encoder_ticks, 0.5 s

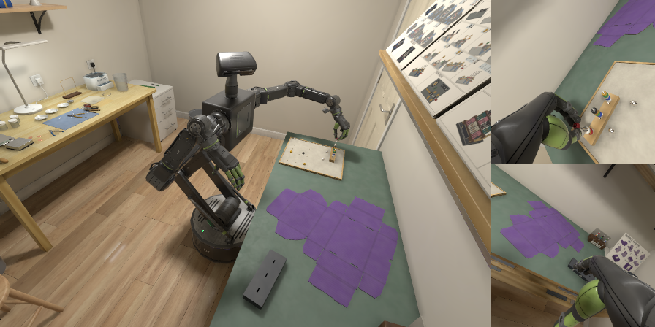R joints -25 68 82 128 94 -110 18, 256 -440 251, 0 0 -100, 100 0 0, 96, tips 15 -12 123, 21 106 124, 4 106 125, -13 107 122, -28 104 102. L joints 93 65 -91 84 92 -55 -3, 569 374 115, 0 0 -100, -94 35 0, 8, tips 14 -34 124, 24 -56 125, 7 -57 126, -10 -42 59, -21 -40 54. Torso joints 356. Base. Camera 588 -1036 835, -32 73 -60, 89 45 6
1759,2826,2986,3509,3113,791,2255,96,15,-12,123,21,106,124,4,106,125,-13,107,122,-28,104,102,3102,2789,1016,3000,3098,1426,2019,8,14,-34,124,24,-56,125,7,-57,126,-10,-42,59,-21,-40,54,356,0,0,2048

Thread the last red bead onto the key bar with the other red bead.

1759,2826,2986,3509,3113,791,2255,96,15,-12,123,21,106,124,4,106,125,-13,107,122,-28,104,102,3089,2794,1014,3009,3091,1440,2025,0,15,-40,123,24,-54,124,7,-54,124,-10,-42,59,-21,-41,53,356,0,0,2048
